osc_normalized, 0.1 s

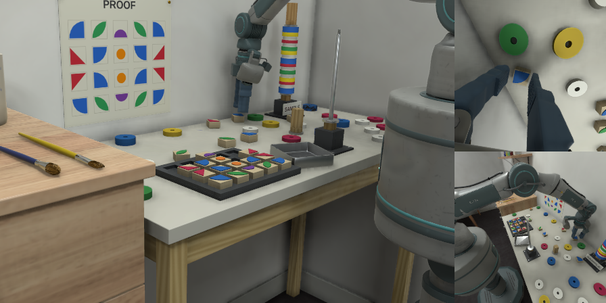R 716 -263 46, 3 4 -100, -75 67 0, 39. Base. Camera -150 1013 348, 56 -78 -28, -80 -59 4

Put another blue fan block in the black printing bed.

[0.002, 0.005, -0.040, 0.001, 0.001, -0.007, 0.12, 0.000, 0.000, 0.000]
